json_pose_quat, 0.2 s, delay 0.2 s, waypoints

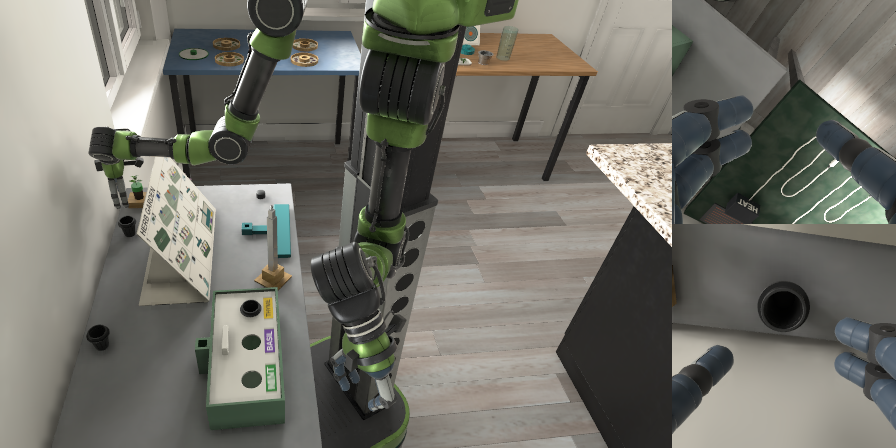R 450 -558 934, 0 0 -100, 20 98 0, 61, tips 0 -40 145, 12 39 147, -12 39 147. L 281 464 1155, -1 -1 -100, -18 98 0, 38, tips 0 29 145, 12 -27 146, -12 -27 146. Base. Camera 613 828 1916, -44 -63 -64, -85 53 6
{"right": {"position": [0.450, -0.558, 0.934], "rotation": [0.001, -0.103, -0.995, 0.001], "gripper": 0.061, "thumb": [0.000, -0.040, 0.145], "index": [0.012, 0.039, 0.147], "middle": [-0.012, 0.039, 0.147]}, "left": {"position": [0.281, 0.464, 1.155], "rotation": [0.003, 0.088, -0.996, 0.002], "gripper": 0.038, "thumb": [0.000, 0.029, 0.145], "index": [0.012, -0.027, 0.146], "middle": [-0.012, -0.027, 0.146]}, "base": [0.000, 0.000, 0.000]}

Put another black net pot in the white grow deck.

{"right": {"position": [0.450, -0.560, 0.878], "rotation": [0.002, -0.167, -0.986, 0.000], "gripper": 0.062, "thumb": [0.000, -0.040, 0.146]}, "left": {"position": [0.282, 0.464, 1.155], "rotation": [0.002, 0.084, -0.996, 0.003], "gripper": 0.037, "thumb": [0.000, 0.028, 0.145]}}
